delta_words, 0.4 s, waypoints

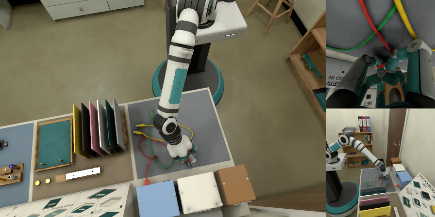R 73 909 156, 37 85 -37, 91 -41 -3, 18, tips 0 -7 144, 26 -8 108, 13 18 147, -13 18 147, 20 7 93. Base. Camera 927, -3 91 40, 100 4 0

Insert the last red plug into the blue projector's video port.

R right 0 close 18t500520487i500500500m495492501r505493500l500500500
